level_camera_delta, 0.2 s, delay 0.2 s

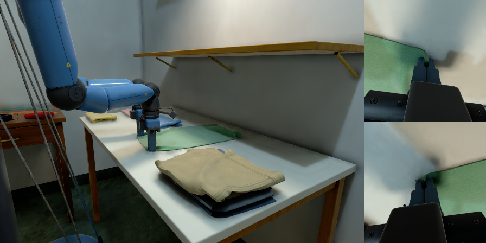R -121 334 890, 0 100 0, -33 0 94, 7. L -197 334 1079, 1 100 0, -48 0 88, 5. Base. Camera 350, 0 25 97, 100 0 0

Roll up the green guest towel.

R503486501508503505501 L499486500492496498499 B500500500
